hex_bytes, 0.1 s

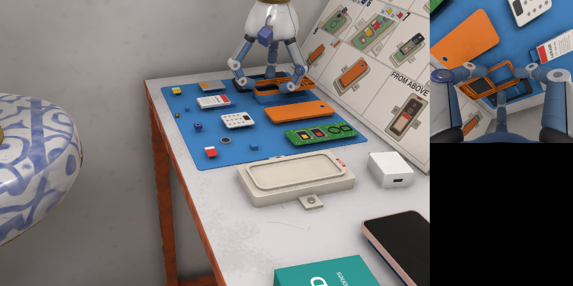R 92 307 702, -1 100 0, -73 -1 68, 50, tips 0 -34 135, 27 16 134, -29 17 135. Camera 337, 0 52 85, 100 1 0

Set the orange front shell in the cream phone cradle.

8008017DB800800800C04800800800800800800800800800
